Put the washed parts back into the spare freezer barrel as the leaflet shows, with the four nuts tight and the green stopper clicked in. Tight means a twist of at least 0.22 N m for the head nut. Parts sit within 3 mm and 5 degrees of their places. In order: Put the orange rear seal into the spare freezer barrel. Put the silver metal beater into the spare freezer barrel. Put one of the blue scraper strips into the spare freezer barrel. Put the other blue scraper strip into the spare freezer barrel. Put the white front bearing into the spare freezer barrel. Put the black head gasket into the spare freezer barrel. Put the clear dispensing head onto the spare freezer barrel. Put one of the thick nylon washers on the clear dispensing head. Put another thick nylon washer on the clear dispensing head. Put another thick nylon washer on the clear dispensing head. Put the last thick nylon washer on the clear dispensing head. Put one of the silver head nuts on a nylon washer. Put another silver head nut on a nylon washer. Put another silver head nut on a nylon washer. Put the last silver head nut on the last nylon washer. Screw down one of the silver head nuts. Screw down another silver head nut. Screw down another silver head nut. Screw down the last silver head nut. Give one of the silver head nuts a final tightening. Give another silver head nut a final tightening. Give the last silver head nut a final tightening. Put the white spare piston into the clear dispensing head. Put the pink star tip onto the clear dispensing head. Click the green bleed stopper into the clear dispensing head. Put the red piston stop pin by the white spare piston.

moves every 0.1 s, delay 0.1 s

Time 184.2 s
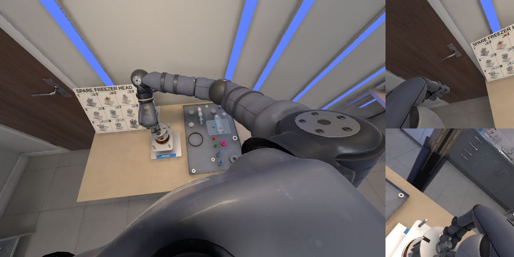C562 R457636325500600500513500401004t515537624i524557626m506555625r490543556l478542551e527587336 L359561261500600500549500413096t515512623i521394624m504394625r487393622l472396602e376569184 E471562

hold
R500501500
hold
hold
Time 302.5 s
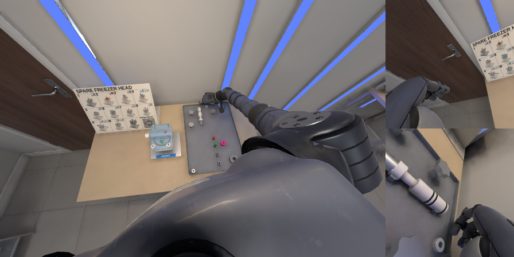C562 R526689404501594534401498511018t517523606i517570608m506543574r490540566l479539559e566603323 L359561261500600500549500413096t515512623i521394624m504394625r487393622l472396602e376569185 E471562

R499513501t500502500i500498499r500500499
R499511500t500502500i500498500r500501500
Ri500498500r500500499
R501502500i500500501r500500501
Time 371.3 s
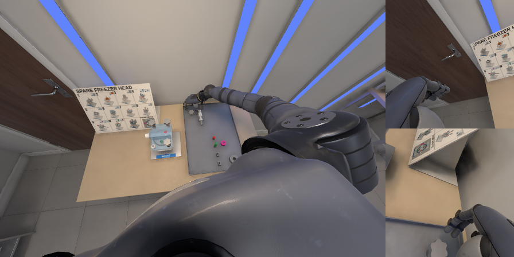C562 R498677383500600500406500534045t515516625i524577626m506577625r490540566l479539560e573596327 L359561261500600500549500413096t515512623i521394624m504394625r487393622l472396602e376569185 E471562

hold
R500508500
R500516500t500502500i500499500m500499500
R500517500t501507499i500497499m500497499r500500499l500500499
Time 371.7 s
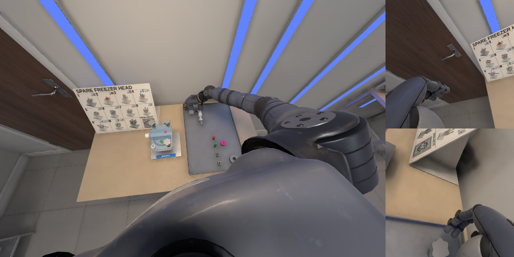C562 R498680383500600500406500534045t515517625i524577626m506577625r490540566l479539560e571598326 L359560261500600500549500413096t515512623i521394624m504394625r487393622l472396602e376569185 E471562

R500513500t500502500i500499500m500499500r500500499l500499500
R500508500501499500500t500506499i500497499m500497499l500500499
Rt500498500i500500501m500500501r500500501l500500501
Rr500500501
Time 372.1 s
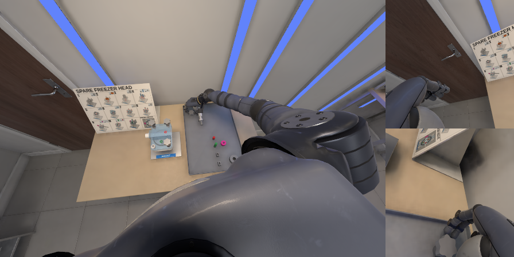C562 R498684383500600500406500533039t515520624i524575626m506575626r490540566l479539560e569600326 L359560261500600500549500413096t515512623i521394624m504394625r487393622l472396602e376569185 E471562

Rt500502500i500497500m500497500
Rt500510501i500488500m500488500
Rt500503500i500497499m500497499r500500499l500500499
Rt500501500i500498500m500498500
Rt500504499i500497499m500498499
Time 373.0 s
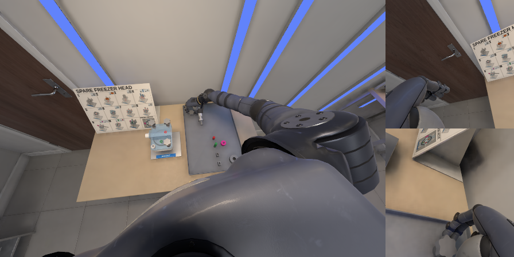C562 R498684383500600500406500533027t515525624i524567626m506567625r490540564l479539557e569600326 L359560261500600500549500413096t515512623i521394624m504394625r487393622l472396602e376569185 E471562

Rr500500497l501501498
Rm499493498l501501498
Rr500500497l500501498
hold
R500499500t502514497r500501497l500500498
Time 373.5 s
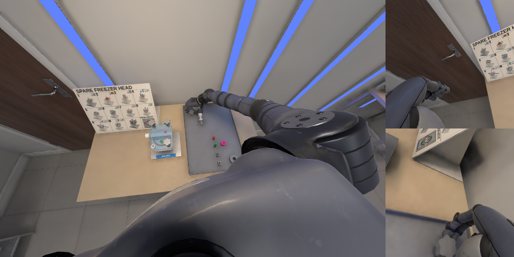C562 R498684383500600500406500533026t515526624i524567625m506567625r490540559l479540554e569600326 L359560261500600500549500413096t515512623i521394624m504394625r487393622l472396602e376569185 E471562

R500493500
R500485500l500501498e510491505
R499474499e515486507
R498465496500501500500r499501499
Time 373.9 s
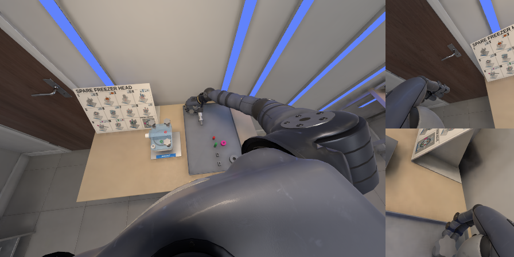C562 R497677383500600501406500533026t515525624i524567625m506567625r490541557l478541552e573596327 L359560261500600500549500413096t515512623i521394624m504394625r487393622l472396602e376569184 E471562

R494458490
R490454484
R486454479499501500500r500501499l500501499
R484457475
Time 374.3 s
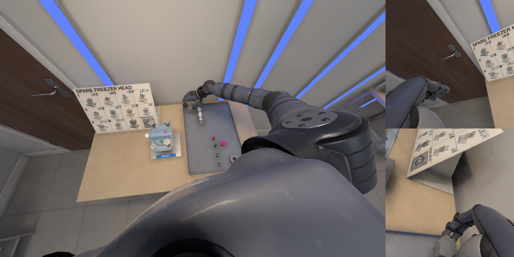C562 R493658376500600500406500534026t515525624i524567625m506567625r490542557l478542551e581589329 L359560261500600500549500413096t515512623i521394624m504394625r487393622l472396602e376569185 E471562

R481460472500501500500
R479463470
R478467467499501500500
R477469465
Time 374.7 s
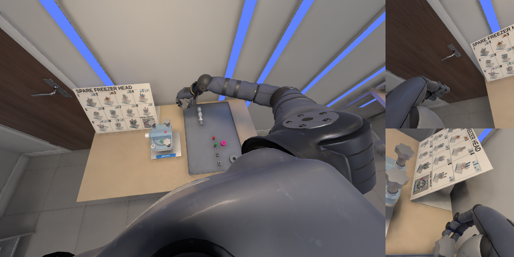C562 R485642363500600501407500536026t515525624i524567625m506567625r490542556l478542551e583587330 L359560261500600500549500413096t515512623i521394624m504394625r487393622l472396602e376569185 E471562

R475472463
R475475462500501500500
R474477460
R473479460
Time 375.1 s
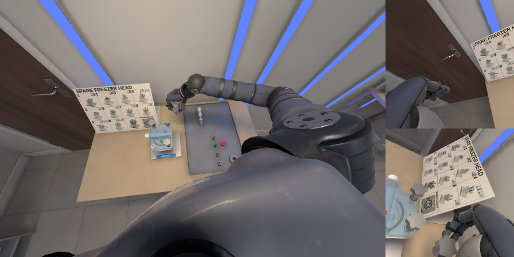C562 R474630346500600501407500537026t515525624i524567625m506567625r490542556l478542551e576590331 L359560261500600500549500413096t515512623i521394624m504394625r487393622l472396602e376569185 E471562

R473483459
R473486458500501500500e467511503
R472490457
R471494457
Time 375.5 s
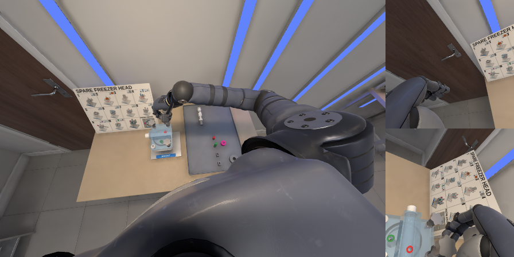C562 R463624330500600501407499538026t515525624i524567625m506567625r490542556l478542551e562595332 L359560261500600500549500413096t515512623i521394624m504394625r487393622l472396602e376569185 E471562

R472502457499501500500t500515496r500501500
R474511460
R480526469
R487535480
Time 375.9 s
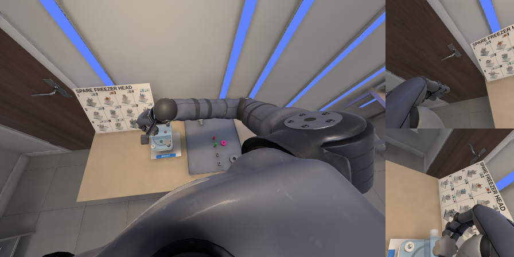C562 R452627313500600500408500539026t514526624i524567625m506567625r490543556l478542551e548603326 L359560261500600500549500413096t515512623i521394624m504394625r487393622l472396602e376569185 E471562

R495535491
R500527498
R501515500
hold
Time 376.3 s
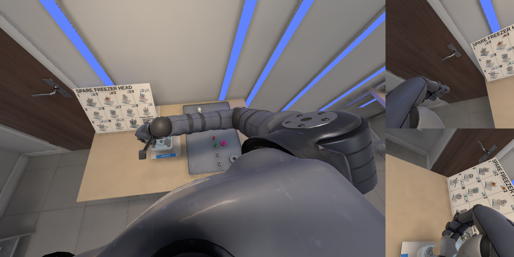C562 R449641309500600500408500539026t514526624i524567625m506567625r490543556l478542551e549608321 L359560261500600500549500413096t515512623i521394624m504394625r487393622l472396602e376569185 E471562

hold
hold
hold
R500500500501501500500
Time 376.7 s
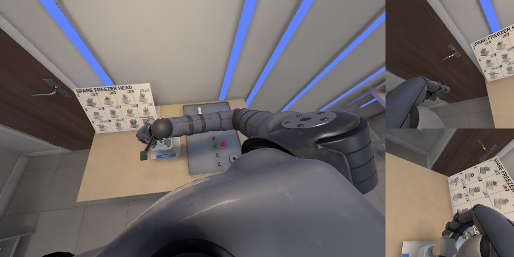C562 R449641309500600500408500539026t514526624i524567625m506567625r490543556l478542551e549608321 L359560261500600500549500413096t515512623i521394624m504394625r487393622l472396602e376569185 E471562

R500501500502501500500
R499502499502500500500t502514496
R499503499
R499503500501500500500
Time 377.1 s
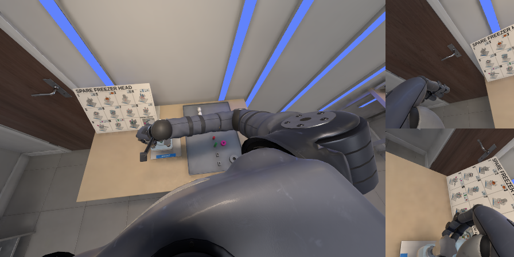C562 R449642309500600502408499539026t515526624i524567625m506567625r490543556l478542551e548608321 L359560261500600500549500413096t515512623i521394624m504394625r487393622l472396602e376569185 E471562

R500504500
R500504500
R500504500e501498502
R500503500
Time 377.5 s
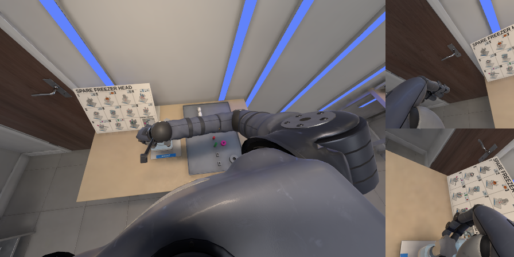C562 R449644309500600503408499539026t515526624i524567625m506567625r490543556l478542551e548608321 L359560261500600500549500413096t515512623i521394624m504394625r487393622l472396602e376569185 E471562

R500502501
R500501500
hold
R500500500
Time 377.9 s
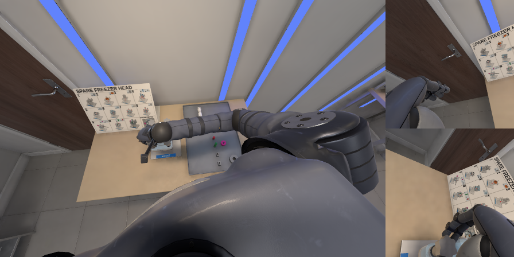C562 R449644309500600503408499539029t515523624i524567625m506568626r490543556l478542551e548608321 L359561261500600500549500413096t515512623i521394624m504394625r487393622l472396602e376569185 E471562

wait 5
Rt501508499i499497500m500497499
Rt500499500i500499500m500499500
Rt500498500i500501500m500502500
Rt500497500i500503500m500503500
R500501499t500497500i500504500m500504500
Rt500496500i500506500m500506500r500499502l500499501
R500500500t500498500r500500504l501498505
Rr500499504l500499503
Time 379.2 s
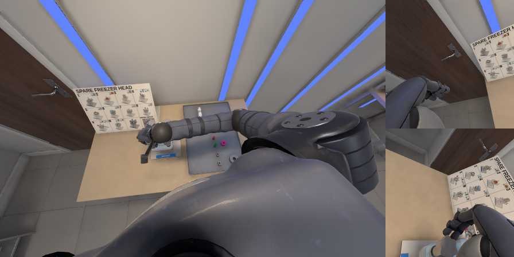C562 R449645309500600503408499539038t514520624i524573625m506573626r490542558l478541552e548608321 L359561261500600500549500413096t515512623i521394624m504394625r487393622l472396602e376569185 E471562

Rr500498506l501498505
Rr500498505l500500503
Rr500499504
Rr500500502l500500502
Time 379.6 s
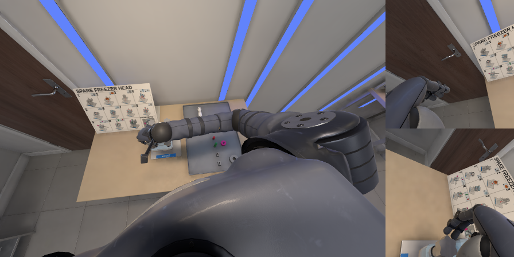C562 R449645309500600503408499539039t514520624i524574625m506574626r490540565l478540558e548608321 L359561261500600500549500413096t515512623i521394624m504394625r487393622l472396602e376569185 E471562

Rr500500502
hold
Rl500500501
R500496500
R500490500l501499501
R500485500m501500500
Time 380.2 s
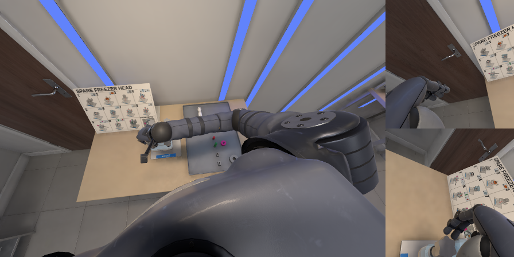C562 R449642309500600503408499539039t514520624i524574625m506574626r490540566l479539559e548608321 L359561261500600500549500413096t515512623i521394624m504394625r487393622l472396602e376569185 E471562

R500482500
R500485500
R500493500
hold
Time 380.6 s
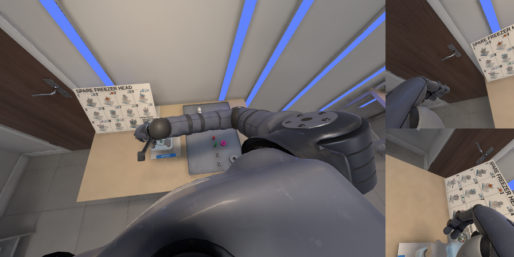C562 R449637309500600503408499539039t514520624i524574625m507574626r490540566l479539559e547607322 L359561261500600500549500413096t515512623i521394624m504394625r487393622l472396602e376569185 E471562

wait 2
Rt505502501i500505500m500501500
Rt529516498i501522499m500512502r500499505l500500501
Rt549537486i502545491m499531502r498509534l499500514
Rt548556468i502554480m498564488r493551554l492521540
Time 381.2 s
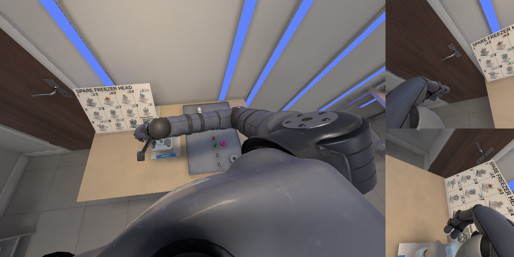C562 R449637309500600503408499539042t531527625i524587626m507581627r490540569l479539560e547607322 L359561261500600500549500413096t515512623i521394624m504394625r487393622l472396602e376569185 E471562

Rt522564456i502546475m498563477r493594533l482562538
Rt495552461m498539481r494596498l481578515
Ri500511490m499514489l486564487
Rt489512492i500502498m500501499r500520484l495528483
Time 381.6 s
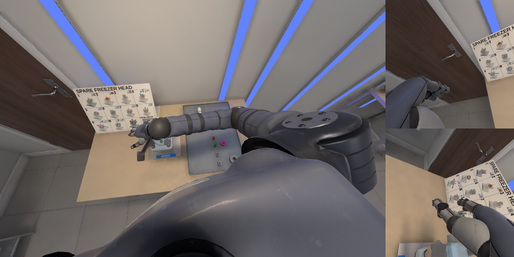C562 R449637309500600503408499539032t565596579i527641601m505646609r482635608l461604600e547607322 L359561261500600500549500413096t515512623i521394624m504394625r487393622l472396602e376569185 E471562

Rt496498505i501495505m500479513r501494504l499507493
Rt493488514i502485513m500423513r503446522l503479513
Rt484482517i502476518m501397476r506403498l513435510
Rt477480513i502481513m501420442r507407457l518420478
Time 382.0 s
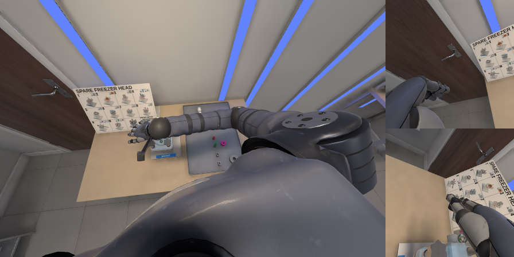C562 R449637309500600503408499539004t554595585i528632609m504598626r484612618l461609596e547607322 L359561261500600500549500413096t515512623i521394624m504394625r487393622l472396602e376569185 E471562

Rt481489506i501488507r507447441l513442455
Ri500490505l508479460
Rt497497501m500501493l503499481
Rt500497501m500500497r500501494l501501493
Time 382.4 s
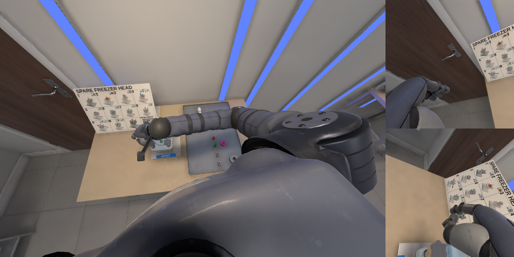C562 R449637309500600503408499539000t532581594i529612621m505540565r490537563l478537558e547607322 L359561261500600500549500413096t515512623i521394624m504394625r487393622l472396602e376569185 E471562

R501497501499495500500r500501496
R501493502499487499500t500498500i500499500
R501490505499481497500
R502490509499478496500
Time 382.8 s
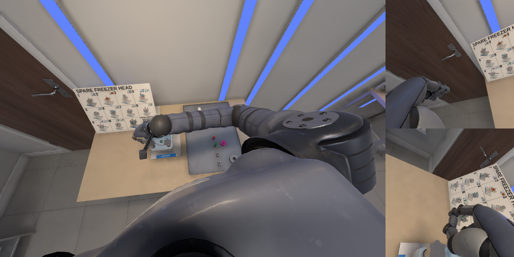C562 R449635310502600502403501523000t533578595i529610622m505540564r490538559l478538554e547602327 L359560261500600500549500413096t515512623i521394624m504394625r487393622l472396602e376569185 E471562

R503492512499476497500
R504495514499475497500
R504498514499476496500
R504501514499476496500
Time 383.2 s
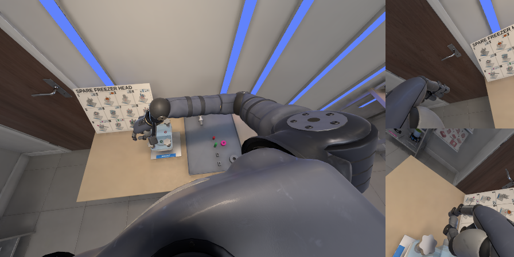C562 R450632314506600503401506491000t533578594i529610622m505540563r490538559l478538554e548593335 L359561261500600500549500413096t515512623i521394624m504394625r487393622l472396602e376569185 E471562

R504505513500475497500
R503509511500475497500
R502513507501477496500
R501517503501479497500
